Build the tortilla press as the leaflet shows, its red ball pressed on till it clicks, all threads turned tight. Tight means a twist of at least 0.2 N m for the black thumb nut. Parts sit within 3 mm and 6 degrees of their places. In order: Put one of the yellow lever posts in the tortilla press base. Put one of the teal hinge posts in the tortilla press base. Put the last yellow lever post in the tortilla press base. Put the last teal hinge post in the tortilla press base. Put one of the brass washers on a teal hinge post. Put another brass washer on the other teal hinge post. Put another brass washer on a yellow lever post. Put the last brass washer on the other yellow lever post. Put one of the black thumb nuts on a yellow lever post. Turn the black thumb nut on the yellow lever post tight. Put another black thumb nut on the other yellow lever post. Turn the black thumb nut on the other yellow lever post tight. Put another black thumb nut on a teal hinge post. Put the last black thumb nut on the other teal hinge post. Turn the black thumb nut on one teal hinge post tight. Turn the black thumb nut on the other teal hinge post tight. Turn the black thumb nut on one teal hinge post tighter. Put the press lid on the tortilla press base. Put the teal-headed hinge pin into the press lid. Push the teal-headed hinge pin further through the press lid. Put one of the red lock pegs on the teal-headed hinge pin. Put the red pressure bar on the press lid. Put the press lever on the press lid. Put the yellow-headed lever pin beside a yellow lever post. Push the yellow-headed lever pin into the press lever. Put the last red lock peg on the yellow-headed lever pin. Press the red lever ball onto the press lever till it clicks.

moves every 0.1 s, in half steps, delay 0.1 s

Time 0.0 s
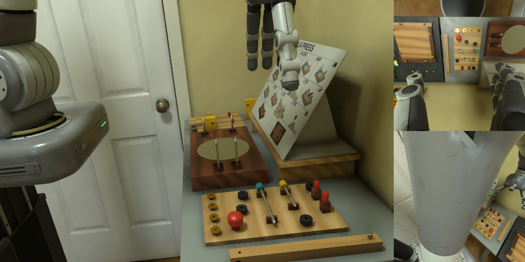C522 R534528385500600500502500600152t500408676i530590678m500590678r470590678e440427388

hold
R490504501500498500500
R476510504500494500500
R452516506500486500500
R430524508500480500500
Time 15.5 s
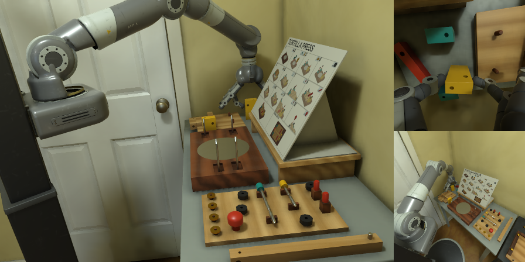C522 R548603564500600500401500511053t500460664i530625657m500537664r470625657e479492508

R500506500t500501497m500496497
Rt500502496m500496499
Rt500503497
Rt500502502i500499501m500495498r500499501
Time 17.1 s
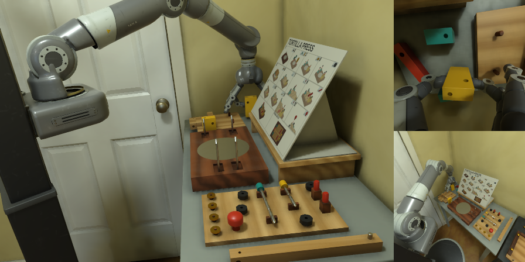C522 R547600563500600500401500511043t500464659i530604672m500531659r470604672e478488507

R449442416500504500500i500495502r500495502
R442444406500506502500i500495502r500495502
R444448400500512502500
R447450396498518502500e449414446
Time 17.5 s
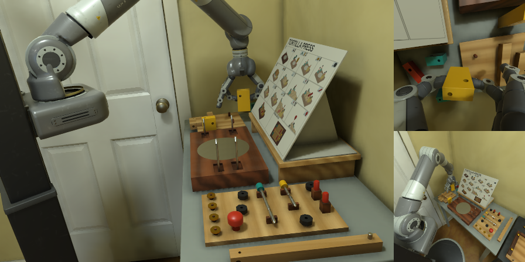C522 R535587544501600501401501516043t500464659i530596675m500531659r470596675e469460491

R457454391498530502500
R467460386498542502500
R478464381498554502500
R488468377500562502500
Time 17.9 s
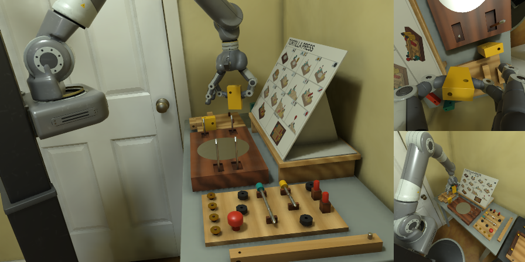C522 R526577520502600500409501541043t500464659i530595676m500530659r470596676e458445480

R492472376500568502500
R494474376498572502500
R494474376498572502500
R494474378500570502500
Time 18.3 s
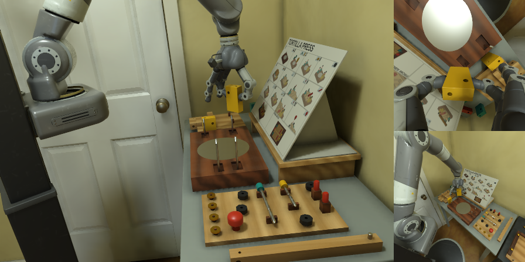C522 R524571492501600500442500582043t500464659i530595676m500530659r470595676e450438471

R494474376500562502500
R490478376498552502500
R486482379498538500500
R482484379498526500500
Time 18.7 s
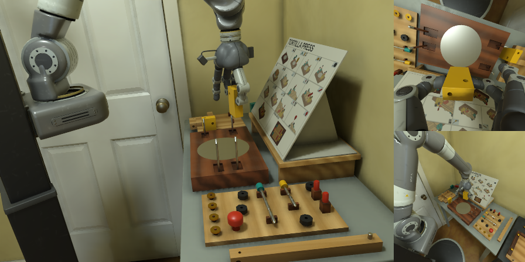C522 R522566465500600500484500599043t500464659i530595676m500530659r470595676e444434463

R482486385498518502500
R484492399500512502500
R489510435500506500500
R494524470
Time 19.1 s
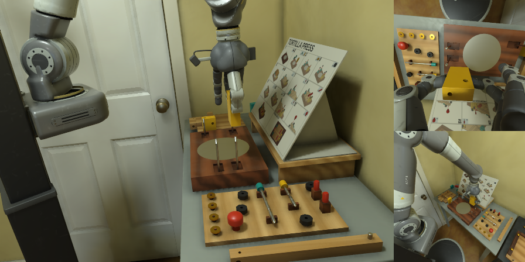C522 R518564441500600501496499600043t500464659i530595676m500530659r470595676e443433456

R499518492
R502506500498500500500
hold
hold
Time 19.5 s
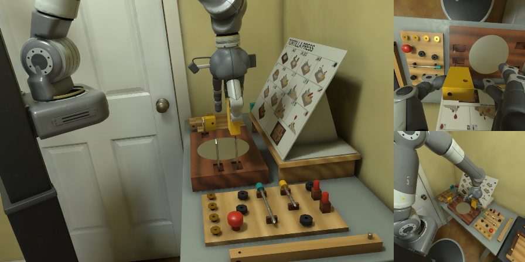C522 R518567439500600500497500600043t500464659i530595676m500530659r470595676e444434456

hold
hold
hold
R500506500498502498500
R500512498496502498500
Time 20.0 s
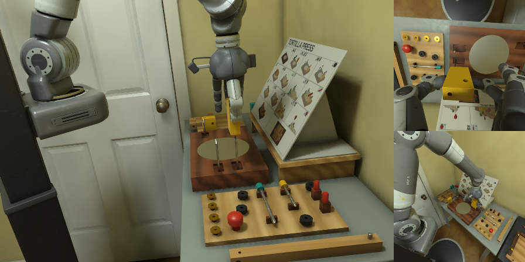C522 R518568439501600499497501600043t500464659i530595676m500530659r470595676e444434456

R500512500
R500510500t500517492m500474489
R500510500
R500508500
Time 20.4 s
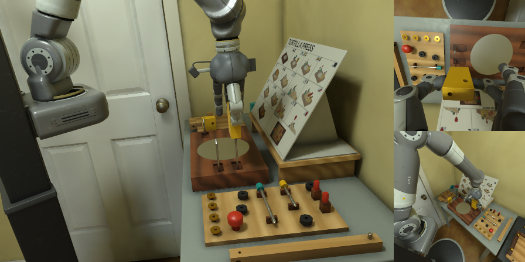C522 R518570439501600498498502600043t500464659i530595676m500531659r470595676e446435457

hold
hold
R498500500
hold
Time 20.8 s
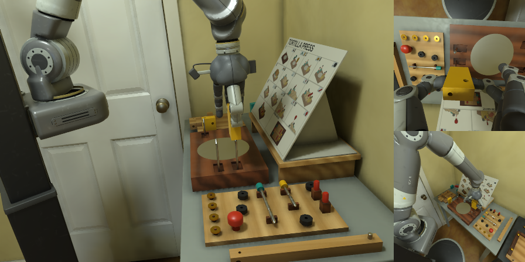C522 R518571439501600498498502600043t500464659i530595676m500531659r470595676e446435457

hold
hold
R500514500
R500532500
R500550500
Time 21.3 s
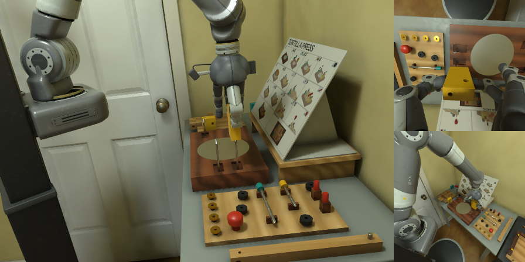C522 R518573439501600498498502600043t500464659i530595676m500531659r470595676e448436456

R500560498
R498564498502502500500e542528499
R498560500
R500546500
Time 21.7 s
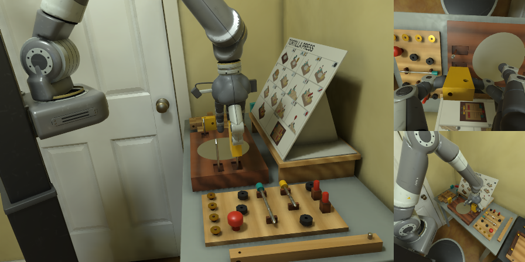C522 R518585439500600499498501600043t500464659i530595676m500531659r470595676e455441456

R500530500
R500518500
R500512500
R500512500
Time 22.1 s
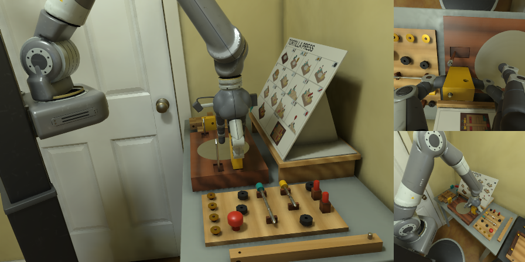C522 R518593439501600499498501600043t500464659i530595676m500531659r470595676e461445455

R500512500
R500508498
hold
hold
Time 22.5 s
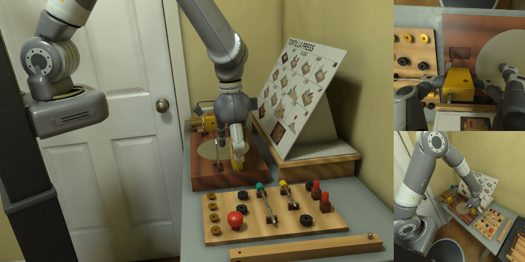C522 R518595439501600499498501600043t500464659i530595676m500531659r470595676e462446455

Rt500509497m500486496
R500500500t500500501m500499500
R500498500t500498502m500501500
R500496500t500498504m500502500
R498482500t500497507m500502502
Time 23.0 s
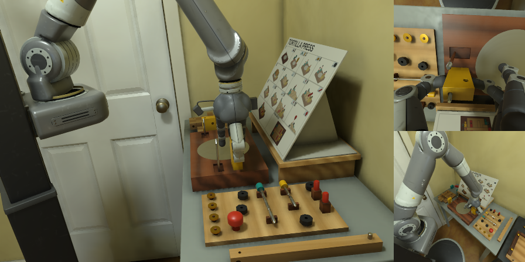C522 R518595439501600499498501600047t500462660i530595676m500533660r470595676e461445455

R500462500t500493510i500508496m500509512r500508496
R500436502t500489513i500516491m500513518r500516491
R501420508t500493509i500517490m500510514r500517490
R502416530t500497504i500516490m500504506r500516490
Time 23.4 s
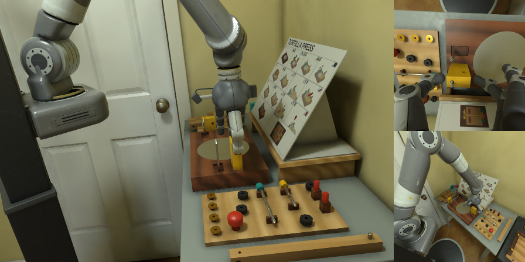C522 R518582440501600499498501600071t500452674i530608669m500546676r470608669e453439456

R505426558502502502500t500499501i500513491r500513491
R507456588502504502500t500501500i500510492r500510492
R507488606500506502500t500501499i500508494r500508494
R508508616502506502500
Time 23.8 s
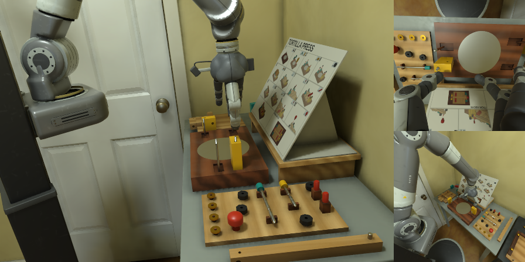C522 R519571457501600500501500600071t500451676i530622659m500546677r470622659e446435463

R508516620502508500500t500501499
R510518618504512500500
R514518617506518501500
R516518615510526501500
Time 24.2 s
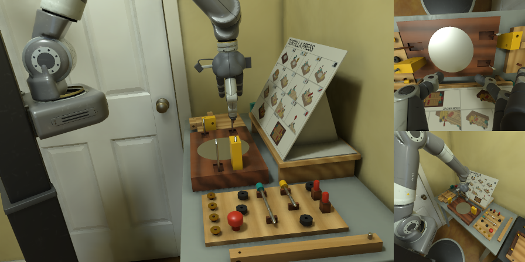C522 R521574480500600502509498600070t500452675i530625657m500546677r470625657e449437470

R518518617512532503500
R520518615512542505500
R523520612515550507500
R529520612517556509500e528536544
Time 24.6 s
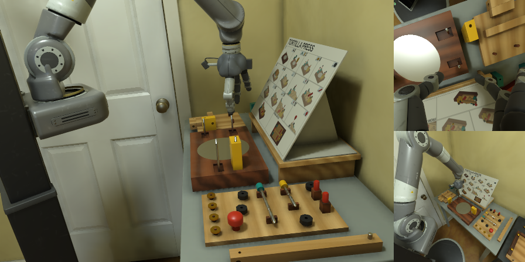C522 R526579509498599511542491590070t500452675i530625657m500546677r470625657e456444483

R531518610519562512500e530540544
R531518610521566514500e531542540
R535518607519566516500
R539520605518560519500
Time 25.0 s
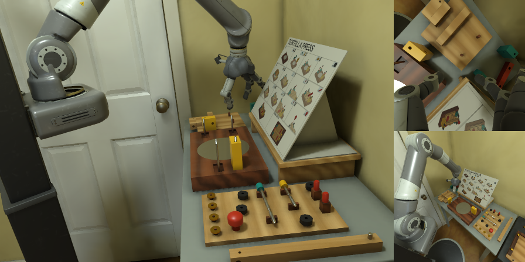C522 R533583534496597526580488558070t500452675i530625657m500546677r470625657e463454493

R545522605515552517500
R551522604513542515500
R553522604511534513500
R558524600509526509500
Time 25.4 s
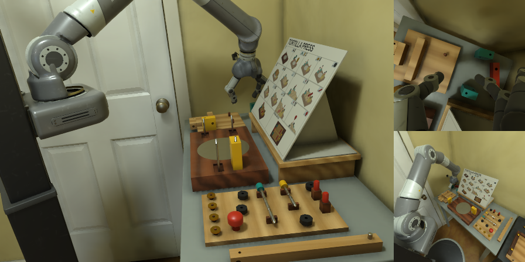C522 R542587555494594535595495530070t500452675i530625657m500546677r470625657e469465500

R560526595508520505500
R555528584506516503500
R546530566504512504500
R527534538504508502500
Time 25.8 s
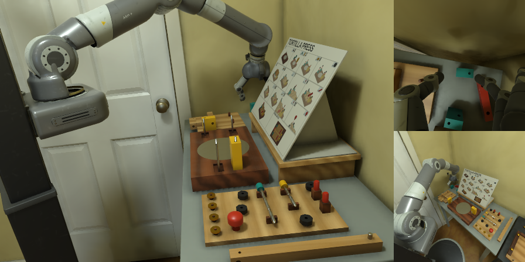C522 R554594577493592539599501515070t500452675i530625657m500546677r470625657e477492511

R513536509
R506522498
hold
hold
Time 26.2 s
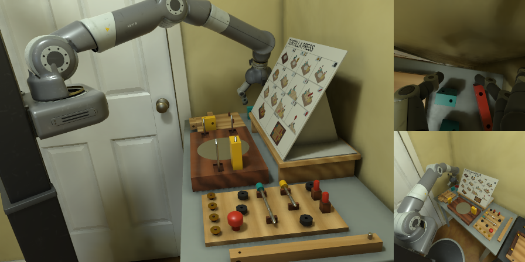C522 R556599579494591541599501514070t500452675i530625657m500546677r470625657e478497511

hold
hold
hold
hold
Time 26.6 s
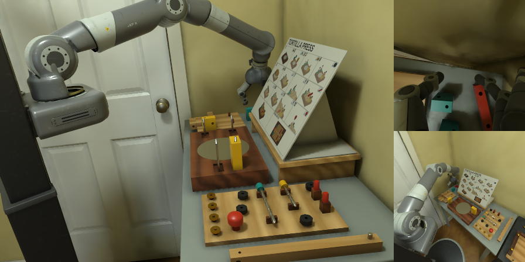C522 R556599578494591541599500514070t500452675i530625657m500546677r470625657e478497511

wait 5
R500482500
R500460500
R500434498
R500420498
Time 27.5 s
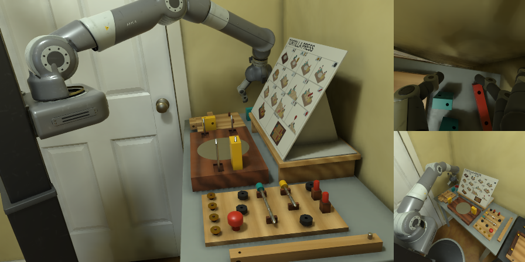C522 R556593578494591541599500514070t500452675i530625657m500546677r470625657e477491510

R500408500
R500406500
R500406500
R500406500
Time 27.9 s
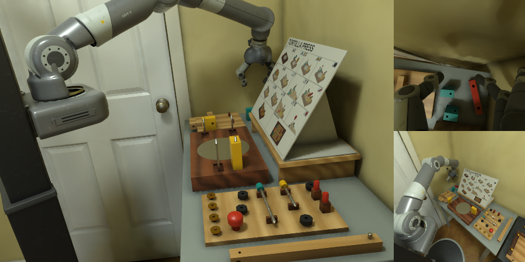C522 R556573578495591541599500514070t500452675i530625657m500546677r470625657e474482509

R498408500
R500414500
R500432500
R500454498
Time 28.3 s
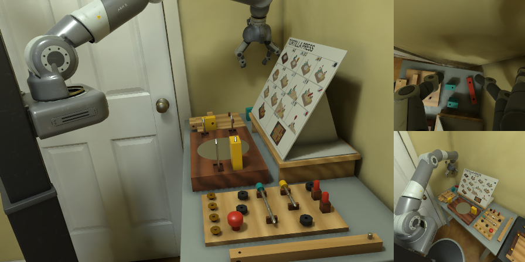C522 R556553578495591541599500514070t500452675i530625657m500546677r470625657e472476507

R500478500
hold
R500500500
R500500500
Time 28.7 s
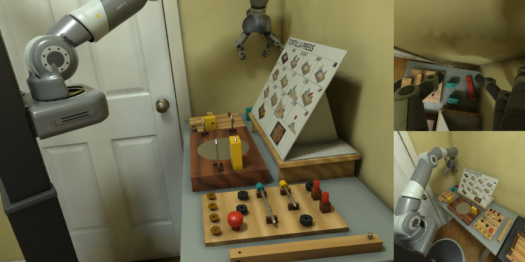C522 R556549578494591541599500514070t500452675i530625657m500546677r470625657e472476507

hold
Rt500493503i500495504m500506502r500495504
Rt500478505i500485511m500519504r500485511
Rt500466504i500474517m500535503r500474517
Rt500464499i500472516m500536499r500472516
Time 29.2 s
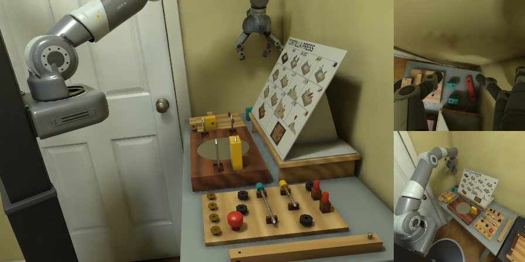C522 R556549578494591541599500514084t500446677i530619661m500553679r470619661e472476507

Rt500475497i500479511m500522498r500479511
Rm500513497
Rt500491497
Rt500495498
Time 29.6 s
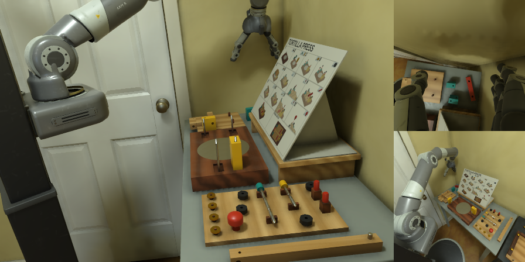C522 R556549578494591541599500514152t500412677i530591678m500588679r470591678e472476507

R500496500t500501499i500495500m500496500r500495500
R500482498500502500500t500512500i500487500m500488500r500487500
R498474496496510502500i500488500m500488500r500488500
R495498488489530511500t500510500i500489500m500489500r500489500
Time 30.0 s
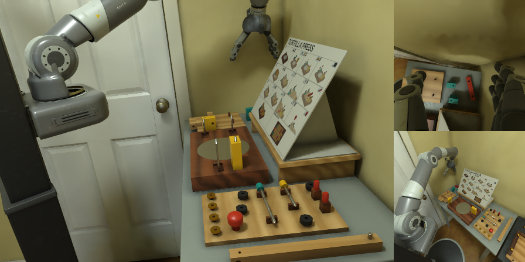C522 R556548578494591541599500513149t500412676i530585678m500584679r470585678e471475507

R490532481482552520500t500508500i500489500m500489500r500489500e482502526
R488558477480564522500t500506500i500489500m500489500r500488500e479504534
R488568475479566518500t500506500i500489500m500489500r500489500
R490570473479568516500t500507499i500489500m500489500r500489500
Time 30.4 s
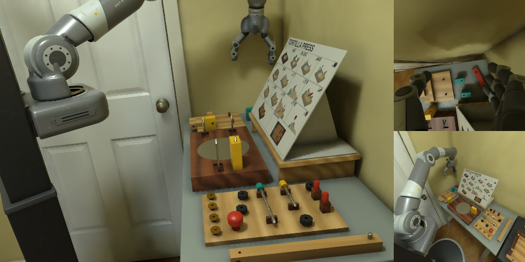C522 R554553574495595532597512478122t500424677i530570678m500570678r470570678e468475512

R490570473479570514500t500507499i500488500m500489500r500488500
R490572473479570512500t500508499i500488500m500489500r500488500
R488572475479570510500t500509500i500488500m500489500r500488500
R488570475479570508500t500510500i500488500m500488500r500488500
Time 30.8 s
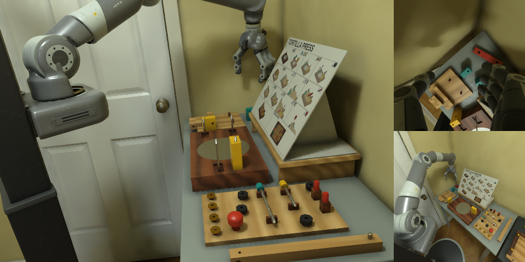C522 R552569568498598518570515430102t500432676i530556678m500557678r470556678e464478519

R488572475480570504500t500511500i500488500m500488500r500488500
R490572477482564501500t500511500i500488500m500488500r500488500
R490568479484554499500t500511500i500488500m500488500r500488500
R495558488490534499500t500510500i500495500m500495500r500495500
